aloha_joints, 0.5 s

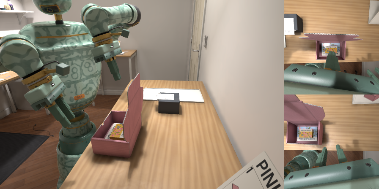R joints 89 42 -69 88 116 -99 23, 583 -196 211, 24 30 -92, 79 -62 0, 30. L joints 122 5 -104 77 135 -108 129, 534 16 279, 24 17 -96, 44 -90 -4, 0. Torso joints 331. Base. Camera 1058 -317 474, -69 60 -40, 66 75 -3
[2.138, 0.083, -1.809, 1.344, 2.360, -1.893, 2.257, 0.00, 1.548, 0.741, -1.209, 1.545, 2.032, -1.728, 0.399, 0.27, 0.331, 0.000, 0.000, 0.000]

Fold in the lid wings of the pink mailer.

[2.141, 0.095, -1.867, 1.227, 2.317, -1.875, 2.330, 0.00, 1.548, 0.745, -1.208, 1.550, 2.033, -1.727, 0.400, 0.27, 0.331, 0.000, 0.000, 0.000]
